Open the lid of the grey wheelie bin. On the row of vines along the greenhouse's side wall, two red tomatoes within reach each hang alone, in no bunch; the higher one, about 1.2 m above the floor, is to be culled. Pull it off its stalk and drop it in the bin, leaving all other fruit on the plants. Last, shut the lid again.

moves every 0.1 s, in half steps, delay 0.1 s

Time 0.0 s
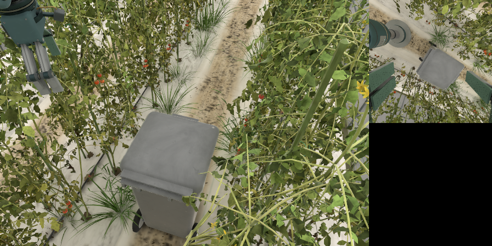C547 R403620416506599509478493597164e421561251

hold
R500504500
R500516500e500516500
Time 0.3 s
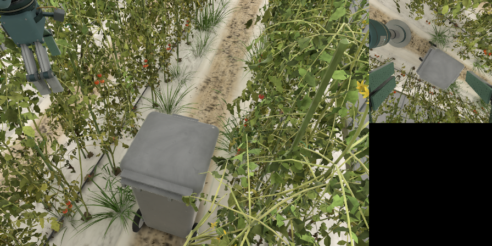C547 R403620416506599509478493597164e421561251

R500532500e500534500
R500546500e500544500
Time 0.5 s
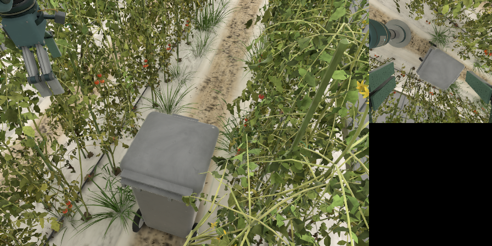C547 R403623416506599509478493597164e421562251

R500554500e500542500
R500548500e500540500
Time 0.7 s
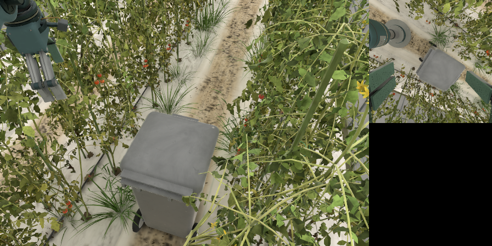C547 R403629416506599509478493597164e421567250

R500538502e500540500
R500536500e500540502
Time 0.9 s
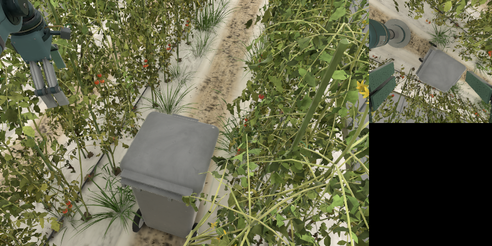C547 R403634416506599509478493597164e421571250

R500538500e500540500
R500538500e500540500
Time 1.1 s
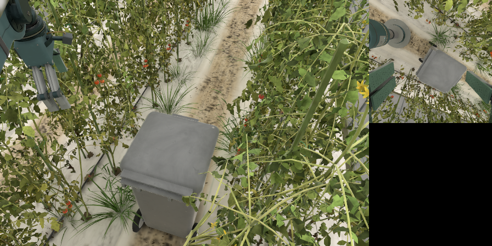C547 R403638417506599509478493597164e421576251

R500538500e500540500
R500530500e500540500
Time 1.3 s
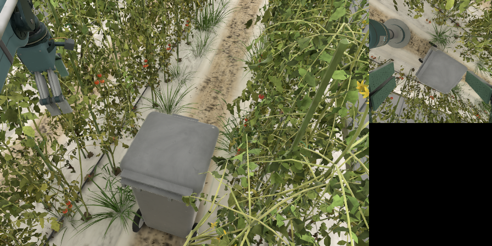C547 R403642417506599509478493597164e421580251

R500516500e500528502
hold
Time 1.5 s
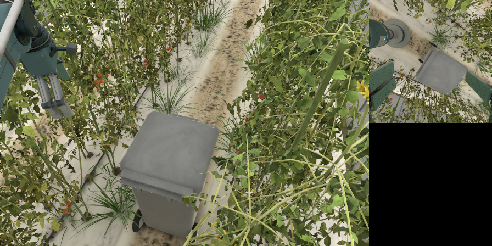C547 R403645416506599509478493597164e421585251

hold
hold
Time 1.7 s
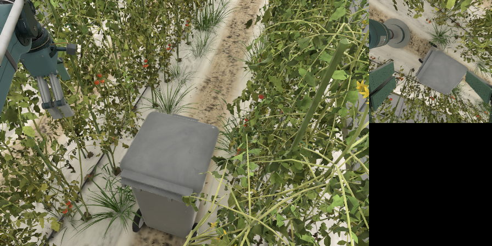C547 R403645417506599509478493597164e421586251

hold
R506510509500504498460
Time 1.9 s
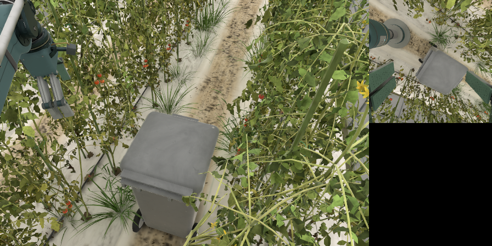C547 R403645417506599509478493597164e421586251

R514520523502510498460
R525532541505514497460
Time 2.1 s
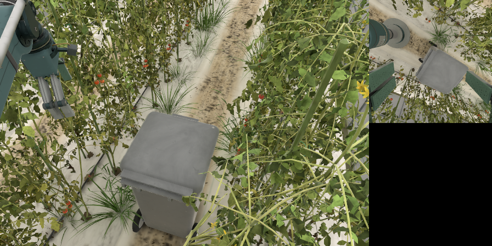C547 R404647418507599509480492598164e420586251

R533542555507520495500
R540558570507526493460
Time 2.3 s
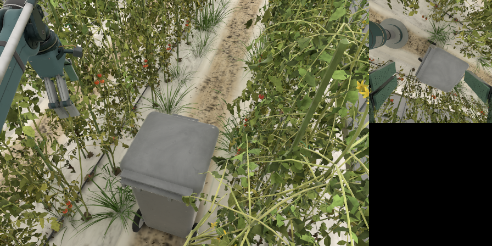C547 R407650423508599510486491599151e420585254

R546566580510530492460
R549568586510532492466
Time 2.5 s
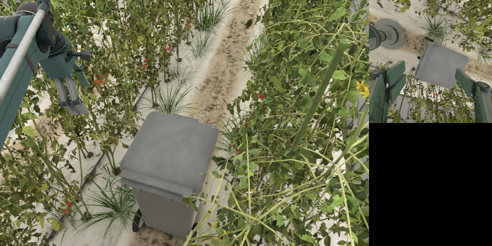C547 R412657431511599511496489599124e419585260

R547568586512532492500
R549570588512532490500
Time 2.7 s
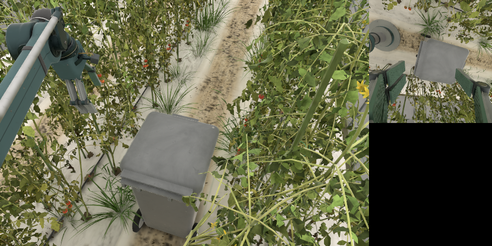C547 R417665441515598513508486599121e418584268

R549570584512532490500
R549572586512532490500
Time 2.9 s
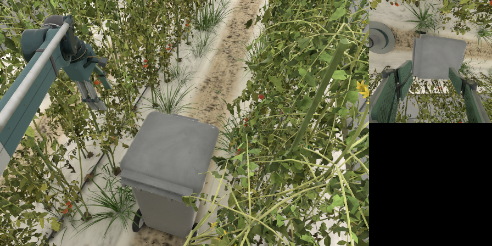C547 R422673450520597514520482596090e417584277

R549572586512532490500
R549570586510532490500
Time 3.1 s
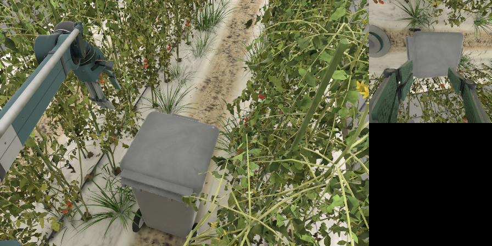C547 R428681460525596515531477592090e417584286

R549570586510532492500
R549572586512532492500
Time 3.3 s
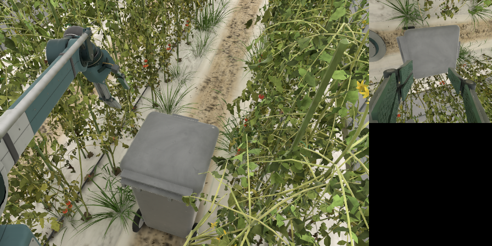C547 R433689469529595515541474587090e416585297

R549572584512532490500
R547572586512532490500
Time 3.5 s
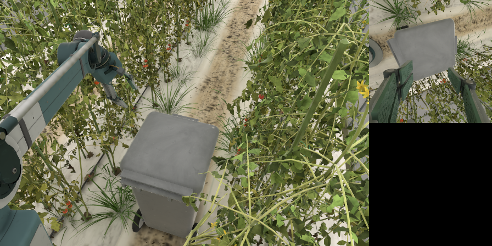C547 R439697478534593514551469580090e416587309

R547574584512532492500
R547574584512532492500
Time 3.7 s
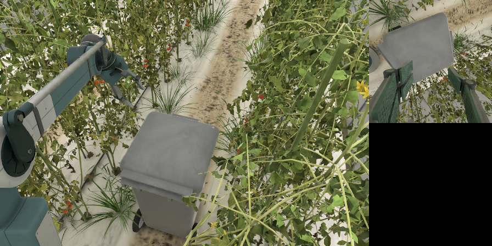C547 R444705488538592513560465572090e416590320

R547574584510532492500
R546574584510532492500
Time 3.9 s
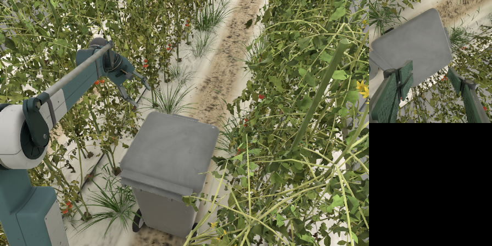C547 R450713497542590511567461563090e417595332

R547576586512532492500
R546576584512532492500
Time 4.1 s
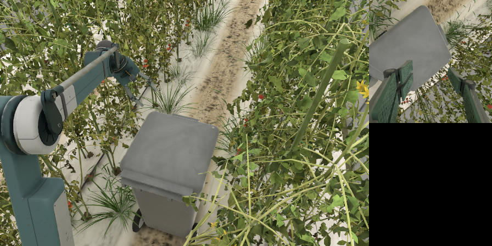C547 R455721506546588509573457553090e418601345

R546576582512532492500
R546576582510530492500
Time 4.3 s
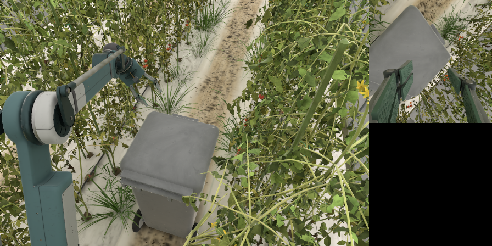C547 R460730515549587506578453542090e419608357

R544574579510530492500
R541574577512530492500
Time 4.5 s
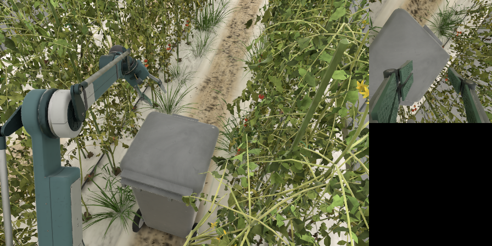C547 R465738524552585502581450531090e420616369

R539572572512528492500
R538572572510526492500
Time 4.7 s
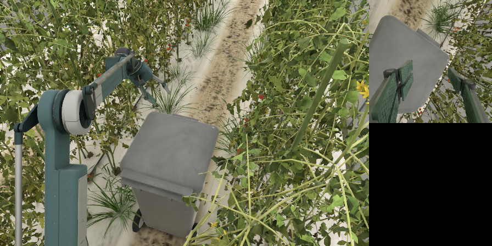C547 R470746532555584499582447519090e421626380

R538572570509526494500
R535570565509526494500
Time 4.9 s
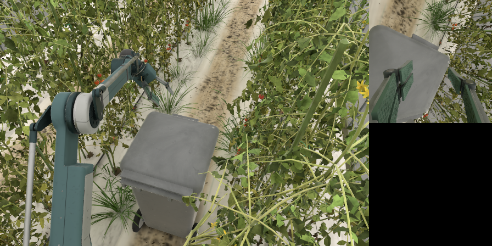C547 R474754540557582495582444509090e423637390

R534566559509524494500
R531568561509524494500
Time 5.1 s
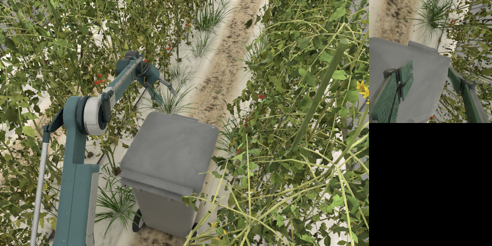C547 R478761547557581492582442499090e424649398

R529564552509522494500
R524562547509518494500
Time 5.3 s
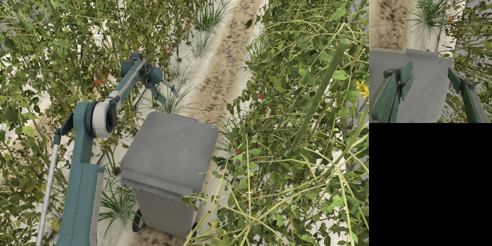C547 R481769553558581488580441489090e426661406

R521558542507518493500
R520562544507514495500
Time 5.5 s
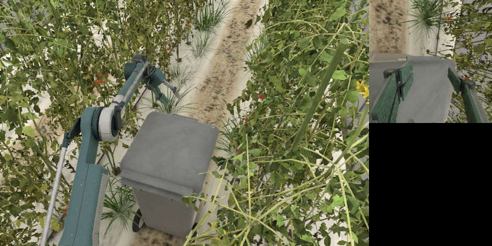C547 R484775558559580486577439482090e427673412

R521570542505508497500
R517562532
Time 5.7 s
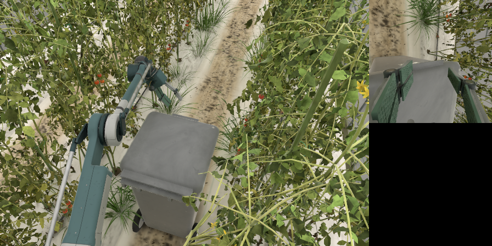C547 R486782562559579484575439476090e428686417

R510548522
R503522507
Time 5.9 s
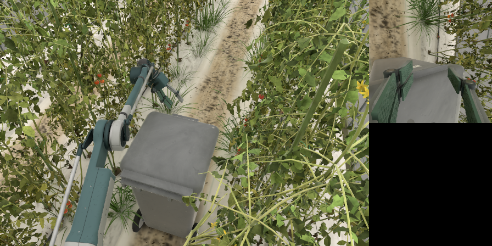C547 R488789566559579483575439476090e429699420

R502510502
hold
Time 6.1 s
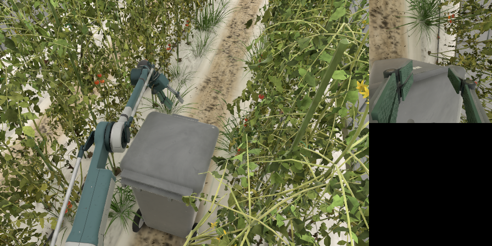C547 R488791566560579484575438476090e429702421

hold
hold
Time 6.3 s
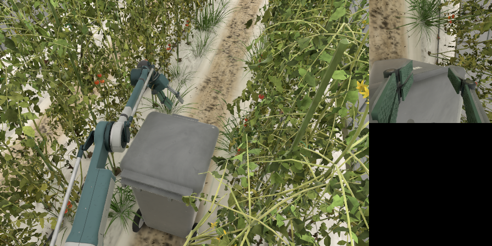C547 R488791566560579484575438476090e429701421

R498510498
R499522494498502500500
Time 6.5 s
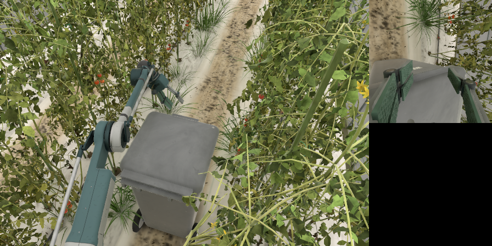C547 R488791566560579484575438476090e429701420

R503540486496504501500
R508554481
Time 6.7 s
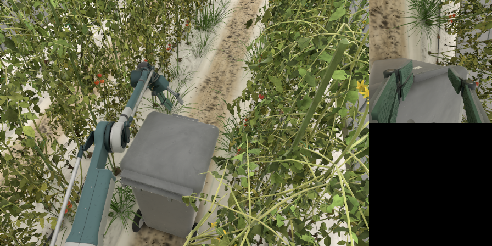C547 R488794565559579483575438476090e429702421

R518556481498502502500
R523550484
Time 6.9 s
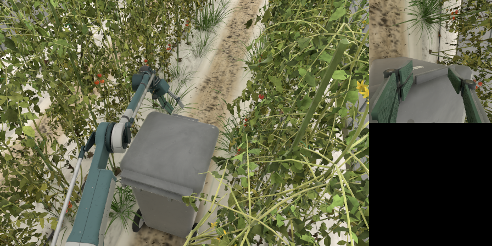C547 R489801563559579482575438476090e430703421

R525540488
R520530491
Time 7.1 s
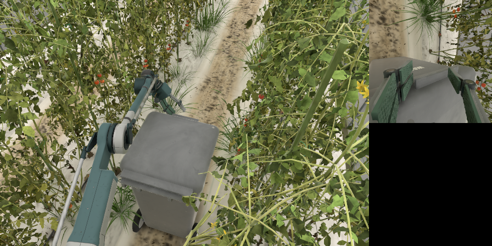C547 R492806561559579481575438476090e431705421

R517524495
R513518496
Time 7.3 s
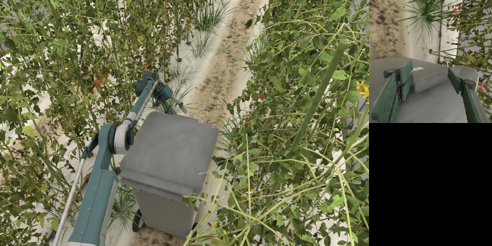C547 R494809561559579481575438476090e433706421

R507500497
R502480500500502500500
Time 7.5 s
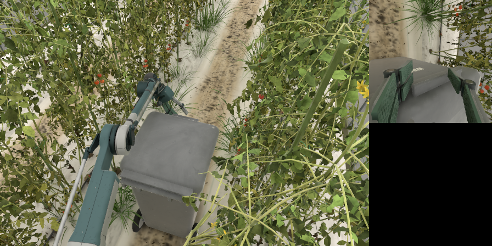C547 R495811560559579481575438476090e433707421

R500462500502504498500
R498452498507506495497
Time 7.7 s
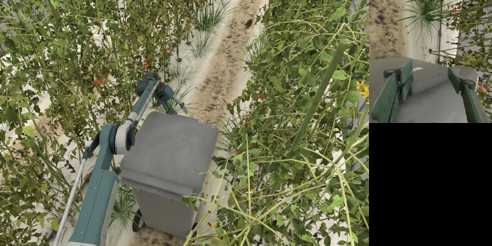C547 R495808560558579481575438475090e434706421

R499434494509508494500
R498418491511510494492
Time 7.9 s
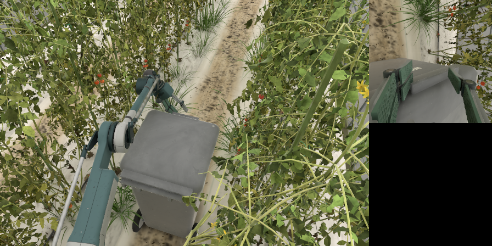C547 R495802560560578482572438471091e433702420

R494402489514512492500
R491392484514514490487
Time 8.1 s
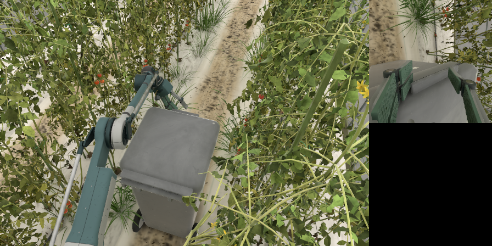C547 R495793559561577483570437465090e432694418

R492390478514514490500
R493390474516516491493
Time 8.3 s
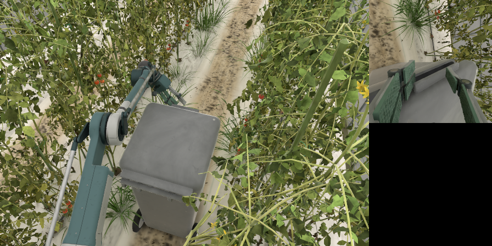C547 R493781557563576484565437458079e431684416

R487388469516518493500
R488392465516518493493
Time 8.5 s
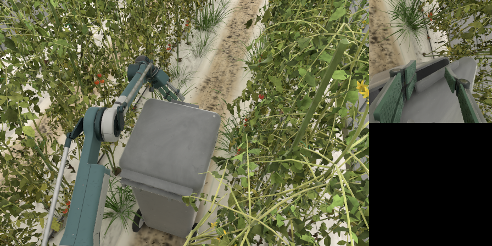C547 R492769554564575486561438450073e429673412

R485394463518518493500
R486394457518518493494
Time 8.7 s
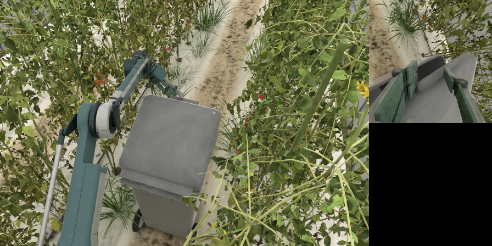C547 R490758551565574486556440442067e428664407

R482396452517518495500
R483400448519518497494
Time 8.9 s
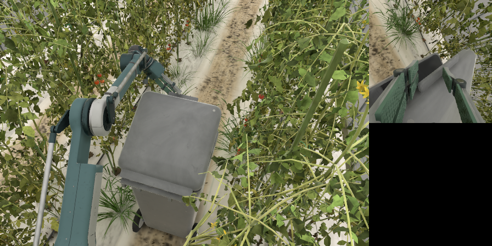C547 R488747546566574487551444435062e427653401

R482402444519520497500
R483404440517522497495
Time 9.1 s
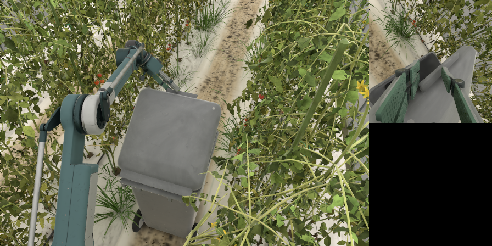C547 R485736540565575489546449427057e425643395

R479408435517522497500
R480412431517524497495
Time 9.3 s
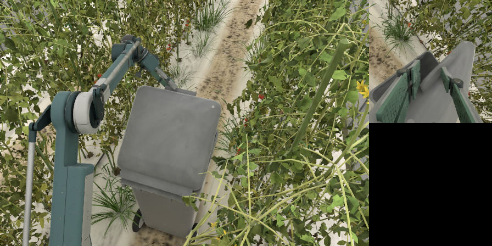C547 R483726534565575489539454420053e424634387

R477414427515526497500
R479418425513528498496
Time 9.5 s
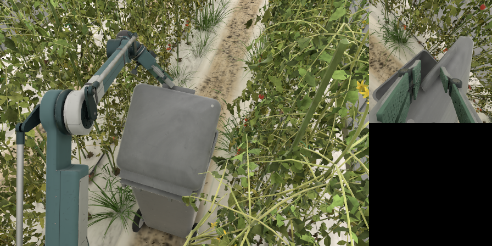C547 R480717526565575489532460414049e423626380

R476420420512530500500
R476426418511530504496
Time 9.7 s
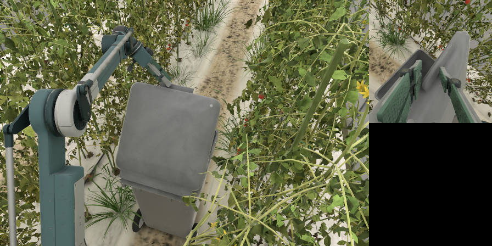C547 R478708518564576487523465409046e422619372

R475430414511530506500
R476432410513530508497
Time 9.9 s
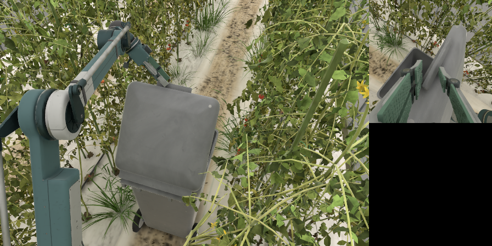C547 R475700509561578484513470405042e421613365

R476436408512530512500
R477442406512530514496
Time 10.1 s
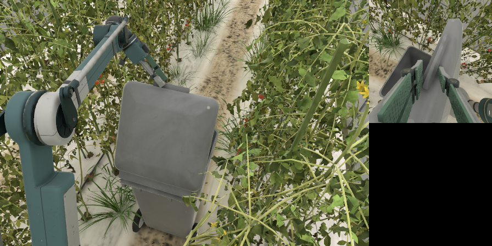C547 R472693499556581483504476403040e421607356

R475448404512530514500
R472450399511526516497
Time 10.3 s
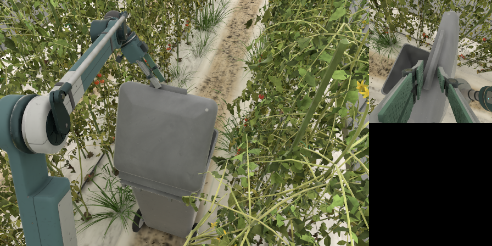C547 R470687489550585481495482402036e421602346

R472456397511524518500
R472460397511522518497
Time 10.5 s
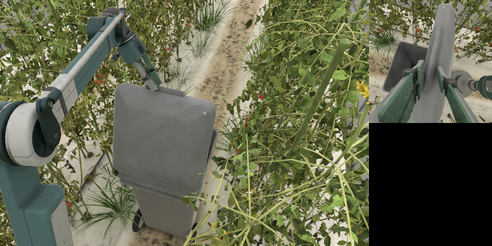C547 R466682478543588482487486402034e421596335

R472466397511518518500
R471470393513516519500
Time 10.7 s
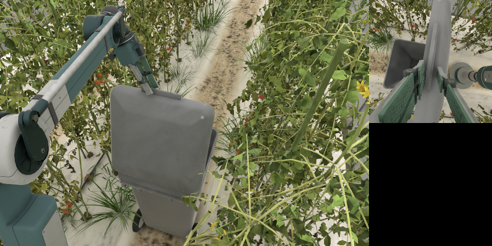C547 R463678467536592484480490402031e421591323

R471476393513514519500
R471480393511510516495
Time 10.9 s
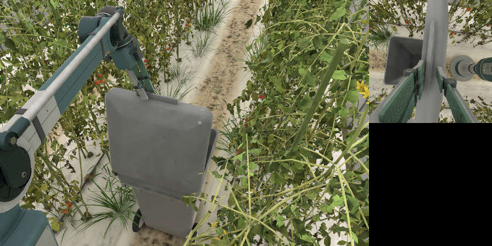C547 R460675456529595487475495403031e421587309

R473486395512508514500
R472492397512506514500
